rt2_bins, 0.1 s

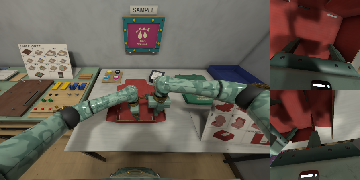R 408 -125 891, -17 1 -99, -1 -100 -1, 0. L 457 -24 817, 0 -23 -97, -100 1 0, 99. Base. Head 0 47. Camera 143 0 1375, 69 0 -73, 0 -100 0

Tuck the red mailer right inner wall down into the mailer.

0 122 128 134 128 128 128 255 128 128 128 128 128 128 24 128 128 128 128 128
